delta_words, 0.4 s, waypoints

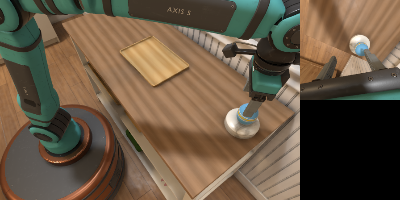R 236 418 306, 0 100 0, 28 0 96, 74. Camera 610, -4 80 60, 100 5 0

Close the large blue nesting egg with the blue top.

R left 2 up 3 near 2 tipaway 0
